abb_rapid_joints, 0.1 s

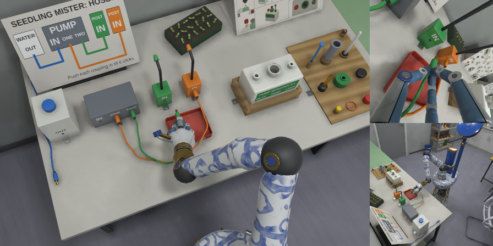R joints 49 45 54 130 42 -63 14, 590 -127 91, 74 -43 -52, -21 -88 43, 0, tips 0 -9 147, 3 2 144, -9 7 147. Torso joints 460. Base. Camera 175 170 1242, 32 -25 -91, -58 -81 2
MoveAbsJ [49.4,45.4,53.9,130.1,41.6,-62.6,14.4], vmax, fine, tool0;
g_MoveTo 0.1;
Set_thumb [0.0,-8.9,147.1];
Set_index [3.0,2.0,144.3];
Set_middle [-9.4,6.7,147.2];
Set_torso [460.2];
Set_base [0.0,0.0,0.0];

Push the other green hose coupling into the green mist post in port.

MoveAbsJ [52.1,48.7,51.8,128.2,28.9,-55.8,13.2], vmax, fine, tool0;
g_MoveTo 0.0;
Set_thumb [0.0,-2.3,144.0];
Set_index [0.8,0.5,142.7];
Set_middle [-2.4,1.2,143.1];
